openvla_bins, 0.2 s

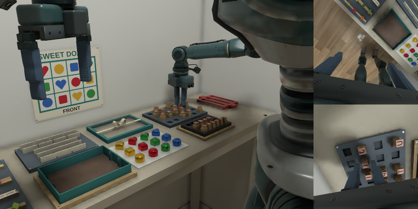R 103 -11 1146, 1 95 32, 66 23 -72, 27. L -155 -37 442, 1 95 32, 34 -30 89, 110. Base. Camera 398, -1 -95 -32

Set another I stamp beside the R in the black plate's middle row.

128 135 130 128 128 128 62 128 128 128 128 128 128 255 128 128 128
